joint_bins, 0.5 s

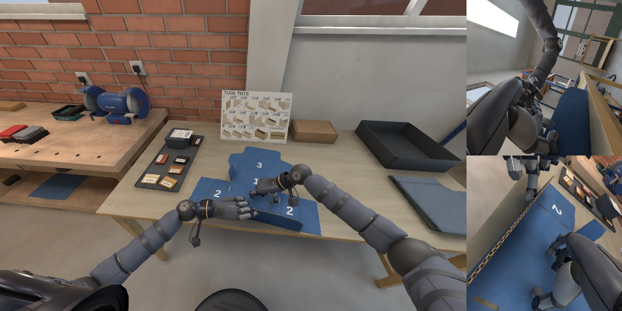R joints 49 28 -63 85 78 -62 -44, 511 -37 9, 1 0 -100, 7 100 0, 40, tips 15 9 115, 14 85 116, 6 43 74, -10 40 66, -22 39 60. L joints 1 31 -27 109 115 -44 -120, 410 13 85, 52 -71 -48, 31 67 -67, 39, tips 17 -9 116, 15 -84 117, 6 -43 74, -10 -40 66, -21 -39 60. Torso joints 720. Base. Head 11 43. Camera 127 17 617, 72 14 -68, 20 -98 0

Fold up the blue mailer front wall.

128 128 128 128 128 128 128 97 128 128 128 129 128 128 128 128 128 128 128 128 128 128 128 147 115 127 94 134 115 117 102 127 129 127 128 128 128 128 128 128 128 128 128 128 128 128 128 128 128 128 128 128
